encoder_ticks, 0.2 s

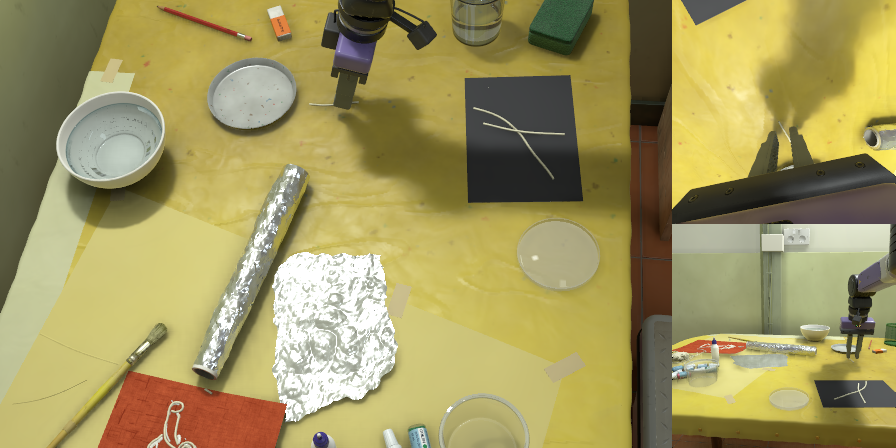R joints -71 78 -93 26 -95 64 -169, 389 761 767, 1 24 -97, -100 4 0, 20. Torso joints 359. Camera -418 543 1789, 49 17 -85, 15 -98 -10
1238,2935,985,2346,966,2776,129,20,359

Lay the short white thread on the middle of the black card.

1240,2924,981,2347,961,2758,131,20,359
